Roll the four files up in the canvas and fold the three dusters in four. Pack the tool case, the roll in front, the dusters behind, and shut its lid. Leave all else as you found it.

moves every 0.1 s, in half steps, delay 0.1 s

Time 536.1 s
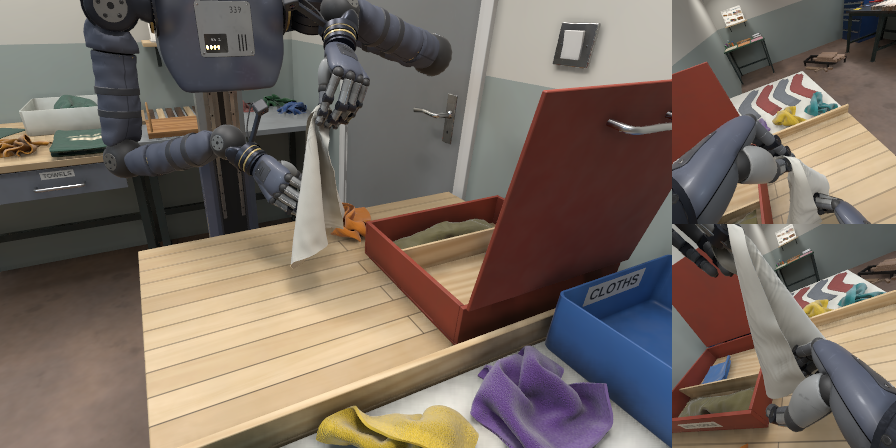C527 R491583446585550517519500402048t515515624i521578626m504578626r488579622l473581609e372580489 L494541431469592477457509590000t514456625i521448626m504449625r488453622l473451610e556523516

hold
hold
hold
hold
hold
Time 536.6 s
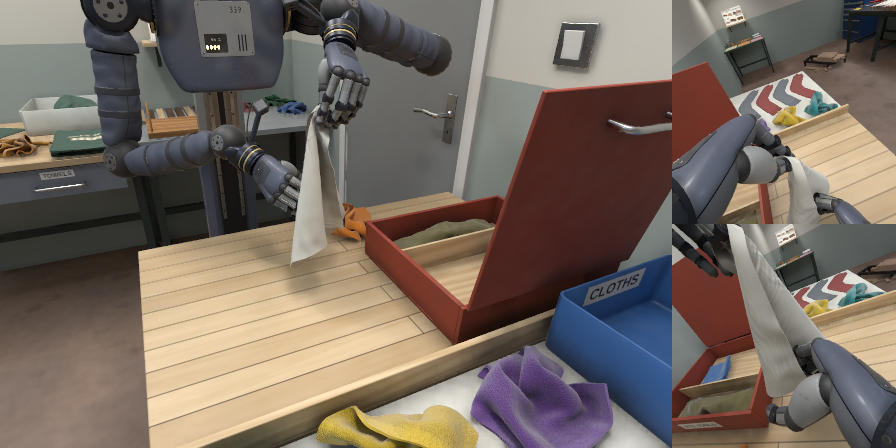C527 R491583446585550517519500402048t515515624i521578626m504578626r488579622l473581609e372580489 L494541431469592477457509590000t514456625i521448626m504449625r488453622l473451610e556523516

hold
hold
hold
R496498498t500505500i500494500m500494500r500495500l500495500
R494498495
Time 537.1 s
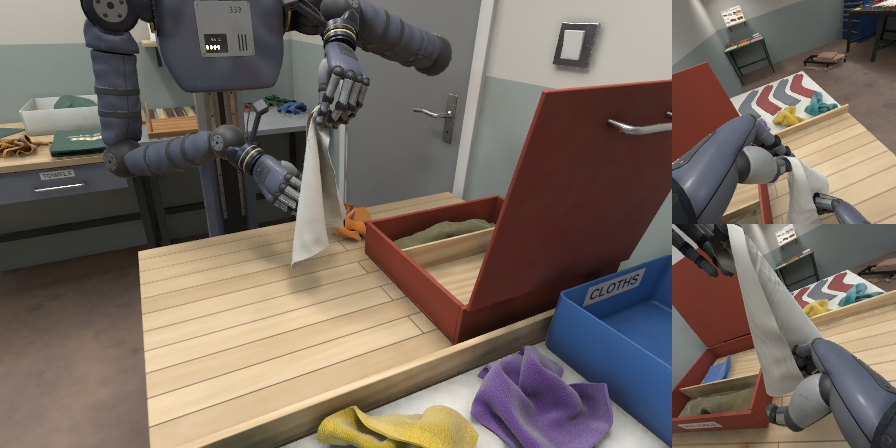C527 R491582445585550517519500402047t515516624i521577626m504577626r488578622l473580609e372580489 L494541431469592477457509590000t514456625i521448626m504449625r488453622l473451610e556523516

R492498494t500505500i500494500m500494500r500495500l500495500
R492498494t500504500i500494500m500494500r500495500l500495500
Rt500504500i500494500m500494500r500495500l500495500
Rt500504500i500494500m500494500r500495500l500495500
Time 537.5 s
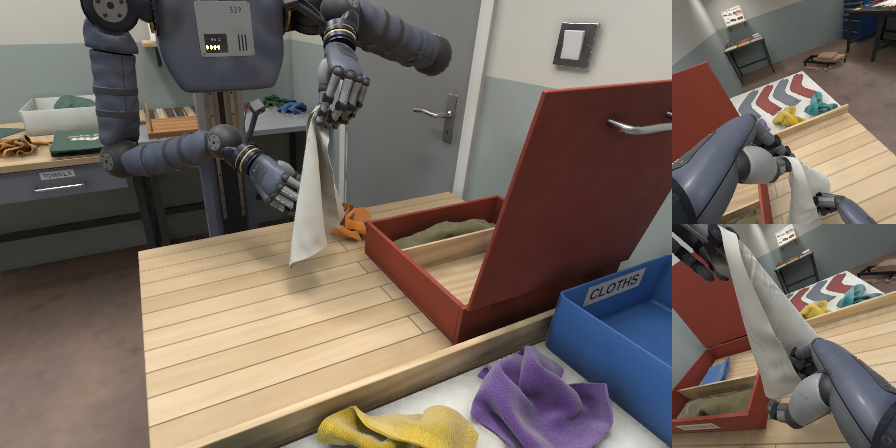C527 R489582444585550516519500402032t515521624i521569626m504569626r488571622l473573609e370580488 L494541431469592477457509590000t514456625i521448626m504449625r488453622l473451610e556523516

Rt500504500i500494500m500494500r500495500l500495500
Rt500504500i500494500m500494500r500495500l500495500
Rt500504500i500493500m500494500r500495500l500495500
Rt500505500i500493500m500494500r500494500l500495500
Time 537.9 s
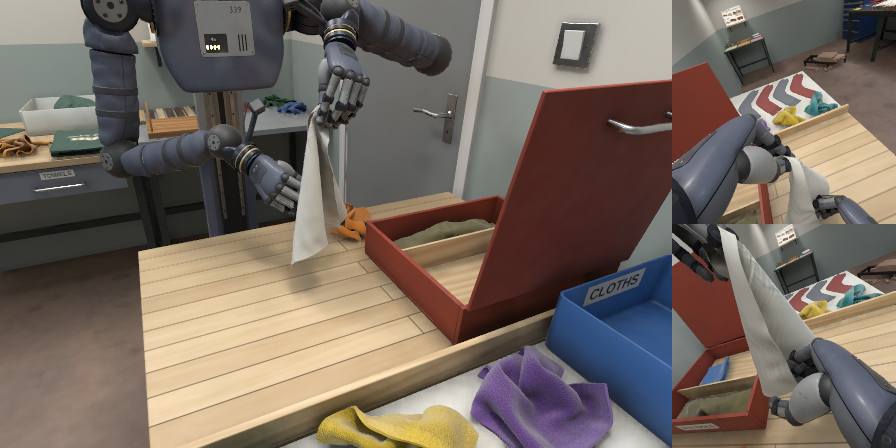C527 R489582444585550517519500402019t515526624i521561626m504560626r488564622l472566609e371580488 L494541431469592477457509590000t514456625i521448626m504449625r488453622l473451610e556523516

Rt500505500i500493500m500494500r500494500l500495500
Rt500505500i500493500m500494500r500494500l500495500
Rt500505500i500493499m500494499r500494500l500495500
Rt500505500i500493499m500494499r500494500l500495500
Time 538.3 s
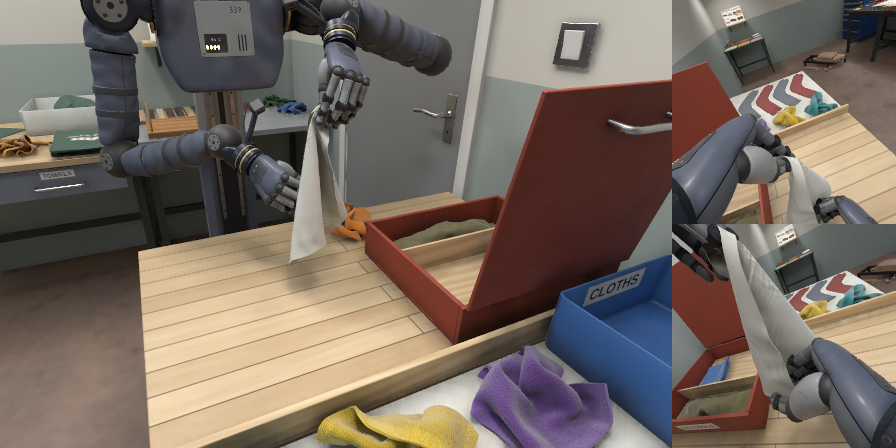C527 R489582444585550517519500402005t515532624i521552626m504553625r488557622l472560609e371580488 L494541431469592477457509590000t514456625i521448626m504449625r488453622l473451610e556523516

Rt500505500i500494499m500494500r500494500l500495500
Rt500505500i500495499m500495500r500494500l500495500
Rt500505500m500496500r500494500l500495500
Rt500507499r500495499l500495500
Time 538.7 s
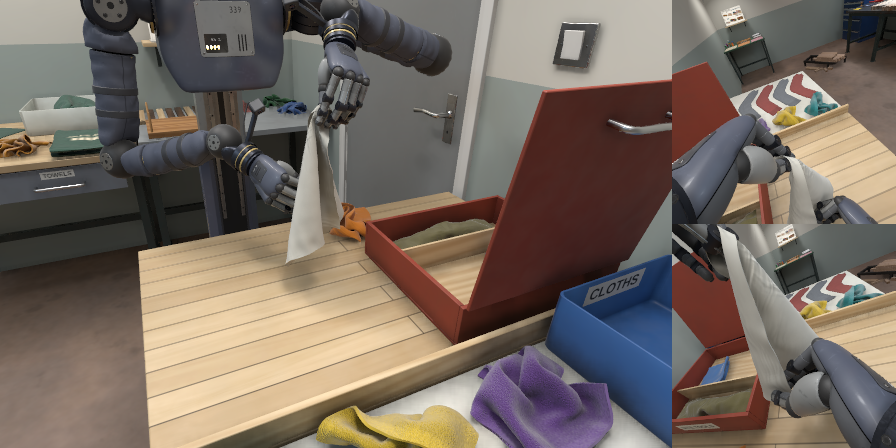C527 R489582444585550517519500402000t515534625i522549625m504549626r488550622l472554609e371580488 L494541431469592477457509590000t514456625i521448626m504449625r488453622l473451610e556523516

Rt500505499m500498499l500494500
Rt501518494i498490496m500494497
Rt503531487i497483492m501491495
Rt505539480i497478489m501488494
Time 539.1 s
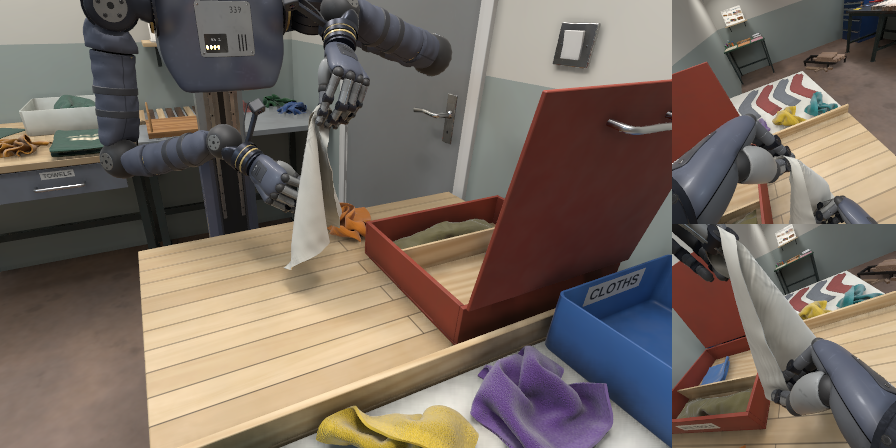C527 R489582444585550517519500402000t515535625i521549625m504548626r488547621l472549609e371580488 L494541431469592477457509590000t514456625i521448626m504449625r488453622l473451610e556523516

hold
Rt506538480
Rm499489493
hold
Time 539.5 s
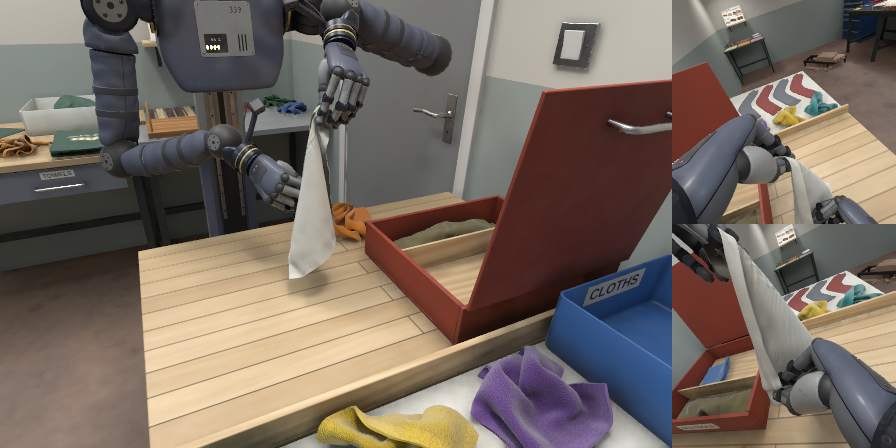C527 R489582444585550517519500402000t514537625i521548625m506548626r488547621l472549609e371580488 L494541431469592477457509590000t514456625i521448626m504449625r488453622l473451610e556523516

hold
Rm502489494
hold
hold
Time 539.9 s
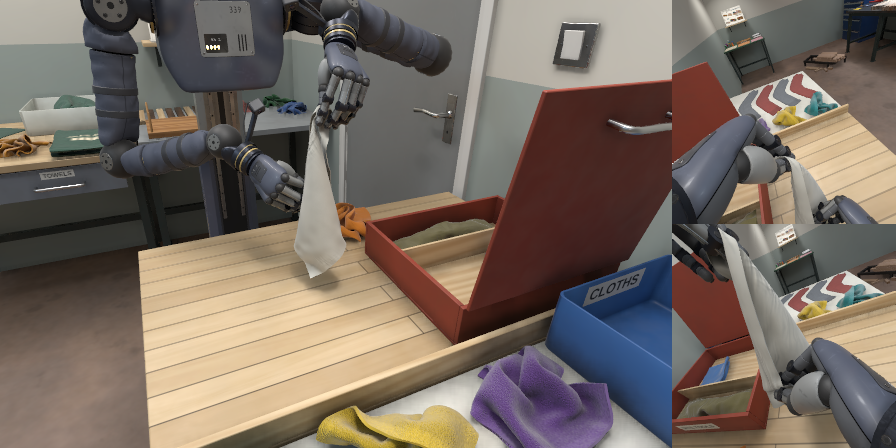C527 R489582444585550517519500402000t513539624i521547625m504548625r488547621l472549609e371580488 L494541431469592477457509590000t514456625i521448626m504449625r488453622l473451610e556523516

hold
hold
hold
hold
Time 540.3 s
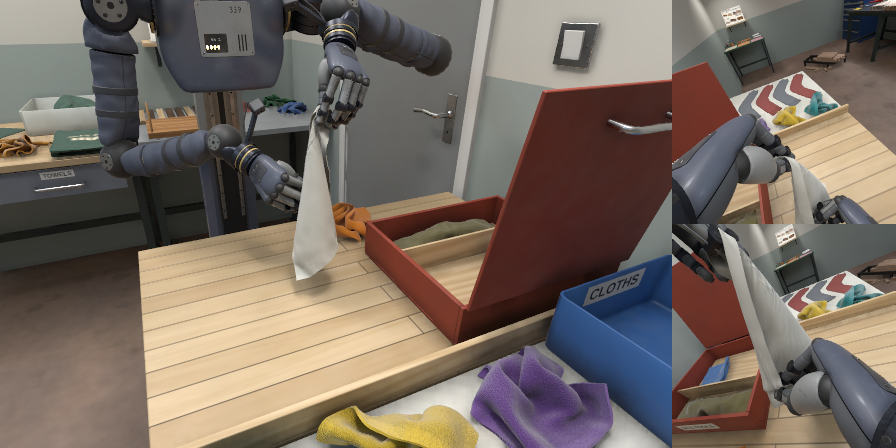C527 R489582444585550517519500402000t513539624i521547625m504548626r488547621l472549609e371580488 L494541431469592477457509590000t514456625i521448626m504449625r488453622l473451610e556523516

hold
hold
hold
hold
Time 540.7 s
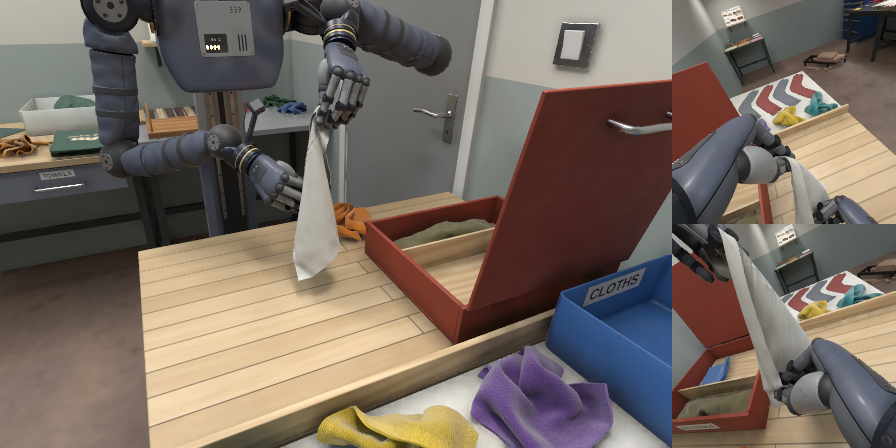C527 R489582444585550517519500402000t513539624i521547625m504548626r488547621l472549609e371580488 L494541431469592477457509590000t514456625i521448626m504449625r488453622l473451610e556523516

hold
hold
hold
hold
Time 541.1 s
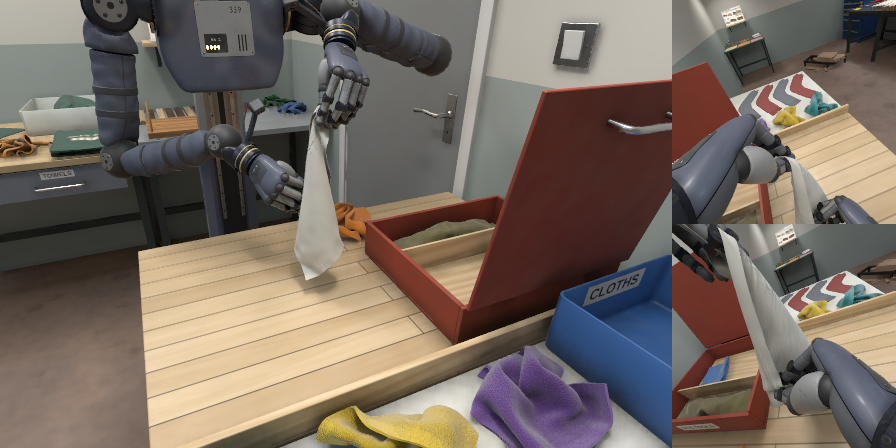C527 R489582444585550517519500402000t513539624i521547625m504548626r488547621l472549609e371580488 L494541431469592477457509590000t514456625i521448626m504449625r488453622l473451610e556523516

hold
hold
hold
hold
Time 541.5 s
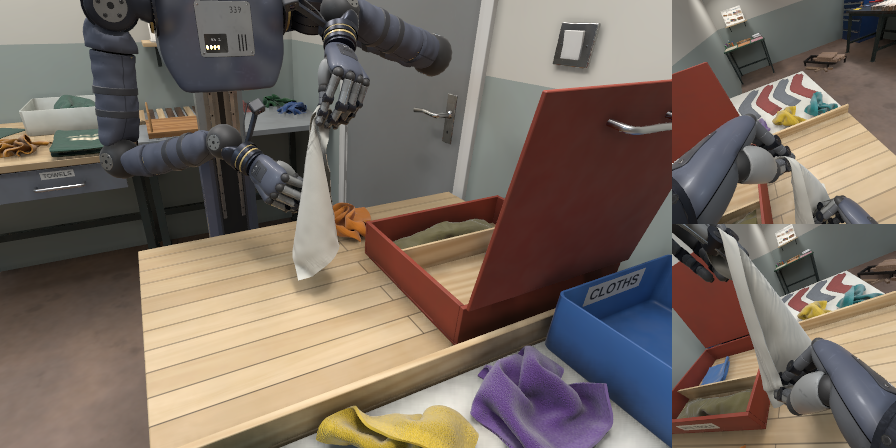C527 R489582444585550517519500402000t513539624i521547625m504548626r488547621l472549609e371580488 L494541431469592477457509590000t514456625i521448626m504449625r488453622l473451610e556523516

hold
R490498497497498505500 L498498504501500498500
R480496492495498509500 L499496506
R473494488494496511500 L497494505502502496500
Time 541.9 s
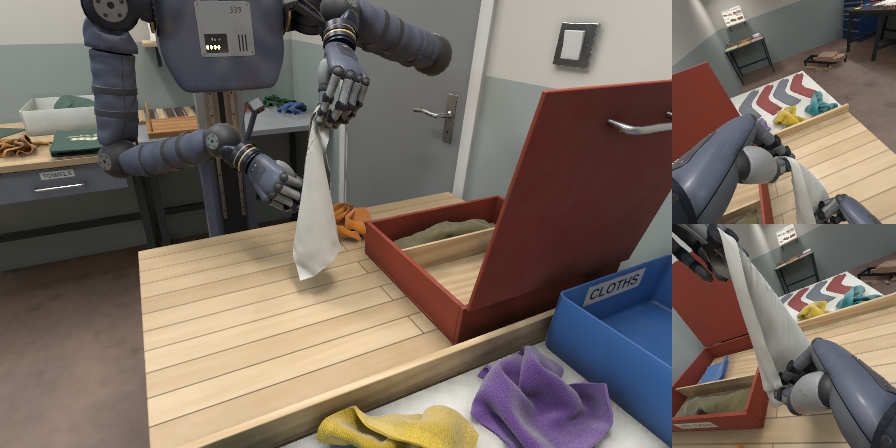C527 R487582443583553516520499402000t513539624i521547625m504548626r488547621l472549609e369579486 L494541431470593477458509590000t514456625i521448626m504449625r488453622l473451610e556522516

R471494487495496513500 L496494507
R469492486494496515500 L495496509502502496500
R467490485492496516500 L497498510502500496500
R464488483492494516500 L497498510502500496500
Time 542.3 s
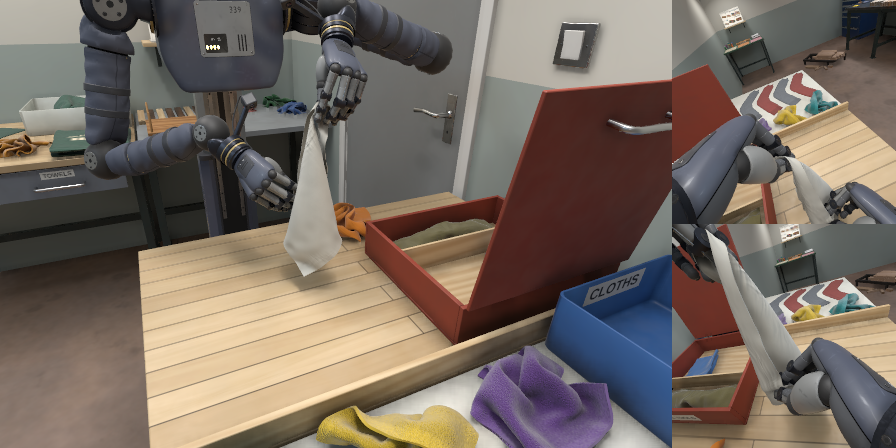C527 R480580440577562516523497403000t513539624i521547625m504548626r488547621l472549609e364578480 L493540433472594478458509591000t514456625i521448626m504449625r488453622l473451610e556522516

R461486484492494519500 L496498512503502495500
R459484483492494519500e471480456 L494500511503502495500
R458482480490494519500e472478454 L494502511503502495500
R458482480490494519500e476478456 L494504511501502494500
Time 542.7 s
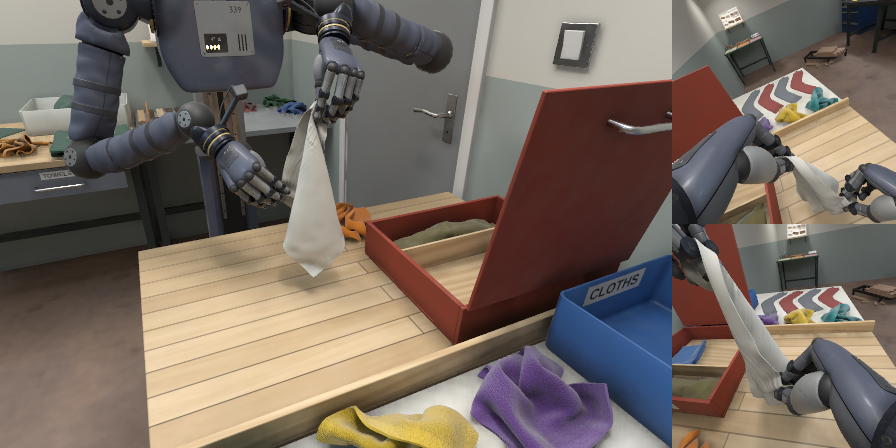C527 R471578436567573515528494404000t513539624i521547625m504548626r488547621l472549609e358574471 L492540435476595480460509591000t514456625i521448626m504449625r488453622l473451610e556521515

R457480482492494520500e479478458 L493506512501502494500
R457476482491494522500e479474458 L492508511503502495500
R460474481491494522500 L493508510503502495500
R460474481491494522500 L493510510503502495500
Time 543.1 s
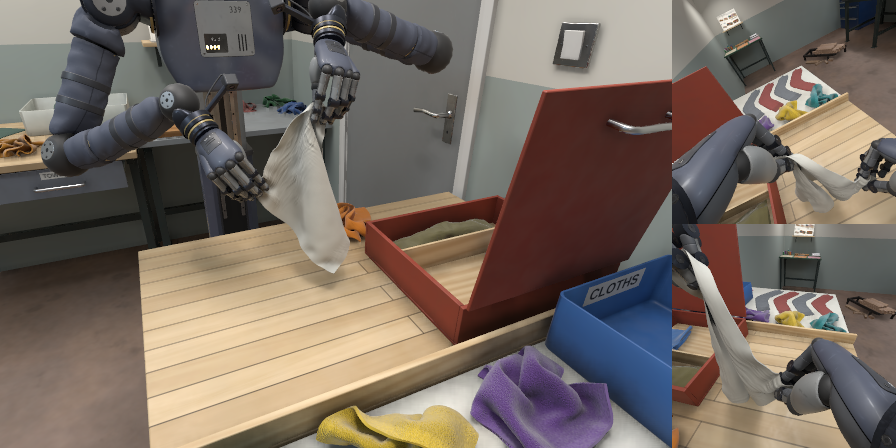C527 R461573432552585511534492406000t513539624i521547625m504548626r488547621l472549609e354568462 L491542438480596482462509592000t514456625i521448626m504449625r488453622l473451610e555521514

R459474483492494520500 L490512511503502495500
R461470484490494519500 L488514510503502495500
R464470483489494521500 L488516510503502495500
R465470484492494520500 L486516509500502496500
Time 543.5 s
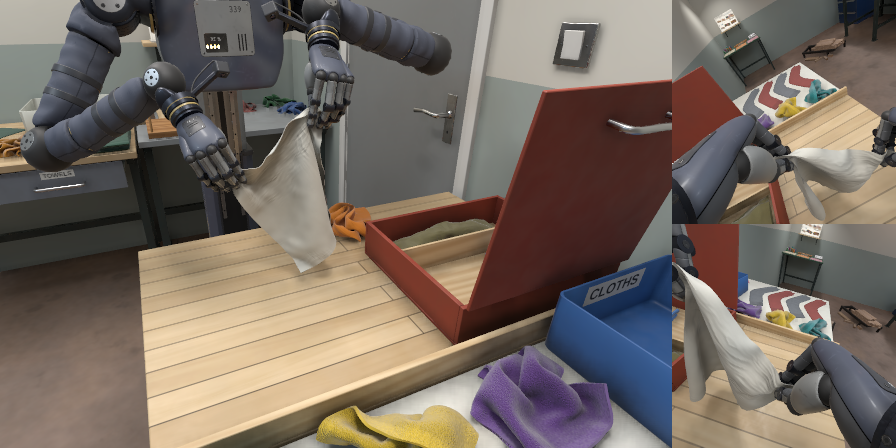C527 R452567428538592506539490409000t513540624i521547625m504548626r488547621l472549609e351563454 L488545440483597484463509593000t514456625i521448626m504449625r488453622l473451610e554522512

R467470485492494520500 L487516507500502496500
R471470487492494520500 L487516507503500495500
R473470488492494519500 L486516506503500495500
R473470490493494517500 L484518505502502496500
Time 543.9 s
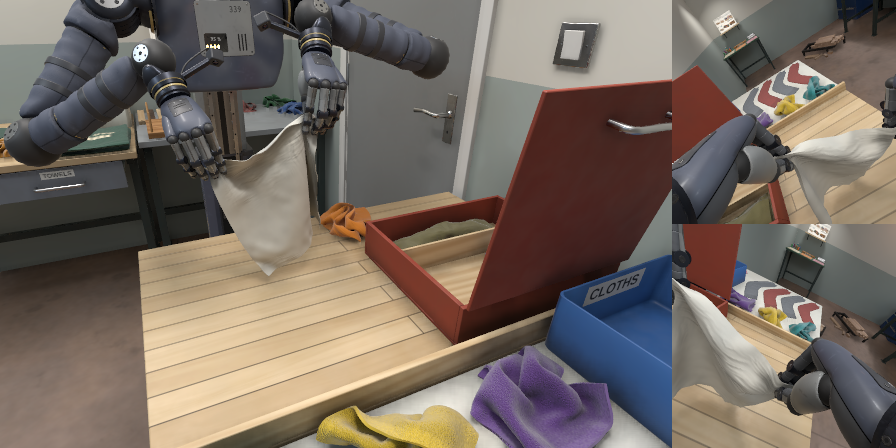C527 R445560425525597502545491411000t513540624i521547625m504548626r488547621l472549609e351557447 L485549441487598485464509593000t514456625i521448626m504449625r488453622l473451610e552524510

R476472490492494516500 L484518505502502496500
R480474492492496516500 L485516503502502496500
R483476493494496515500 L485514503502502496500
R485478494495496513500t507534482 L487512502502500496500
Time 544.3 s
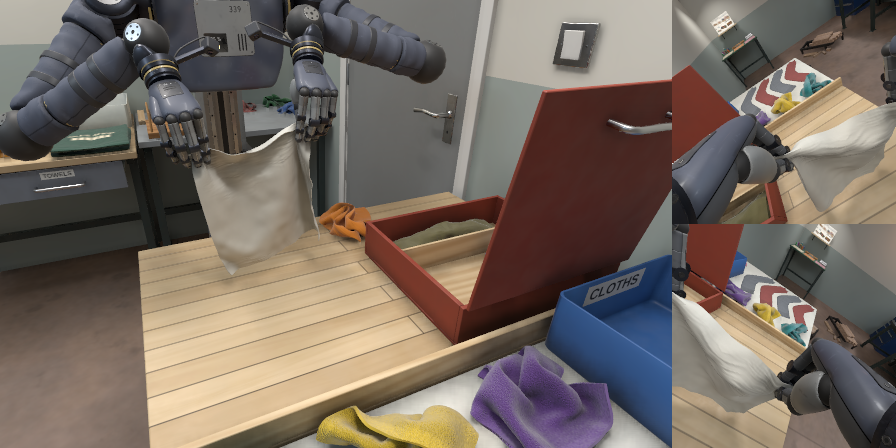C527 R440556423515599498548491413000t513540624i521547625m504548626r488547621l472549609e352552441 L483552442489598487465509593000t514456625i521448626m504449625r488453622l473451610e550526507

R488482496495496509500 L490510502
R492488498497498505500 L493508501501502498500
hold
hold
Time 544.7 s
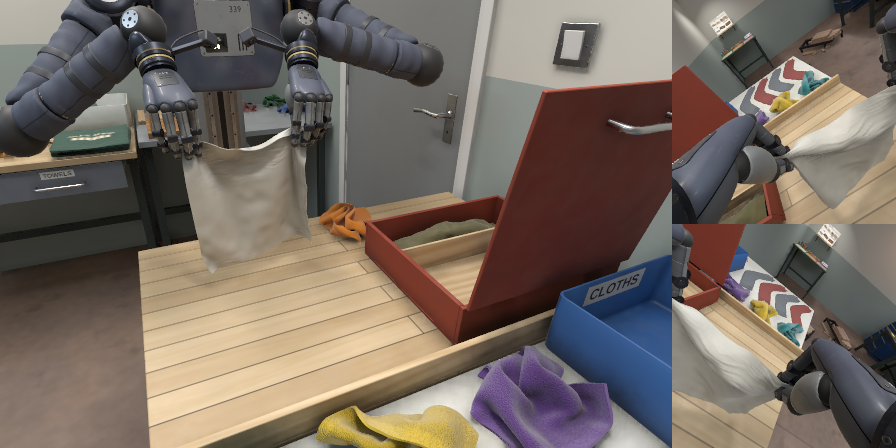C527 R438553422510599496550492414000t512540624i521547625m504548626r488547621l472549609e353550439 L481553442490599487466508594000t514456625i521448626m504449625r488453622l473451610e549527506

hold
hold
hold
hold
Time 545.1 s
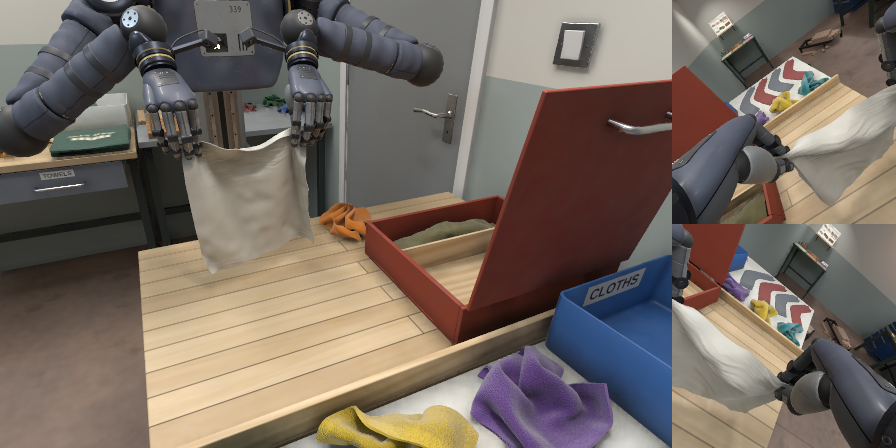C527 R438553422510599496550492414000t512540624i521547625m504548626r488547621l472549609e353550439 L481553442490599487466509594000t514456625i521448626m504449625r488453622l473451610e549527506

hold
hold
hold
hold
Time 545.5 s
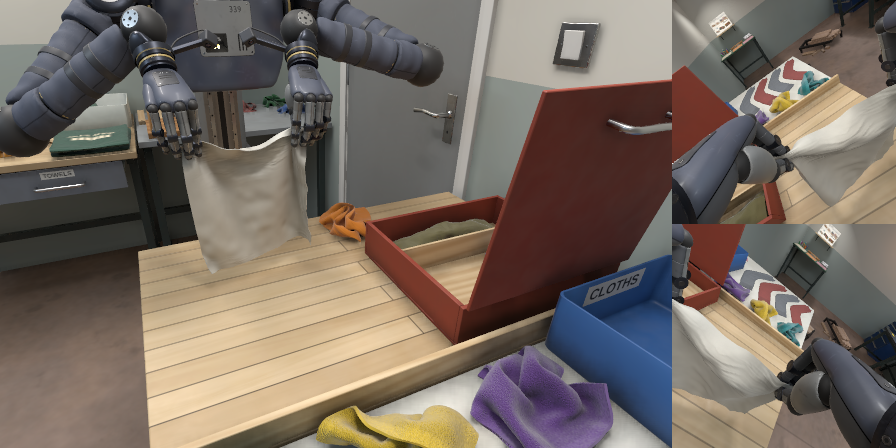C527 R438553422510599496550492414000t512540624i521547625m504548626r488547621l472549609e353550439 L481553442490599487466509594000t514456625i521448626m504449625r488453622l473451610e549527506

hold
hold
hold
hold
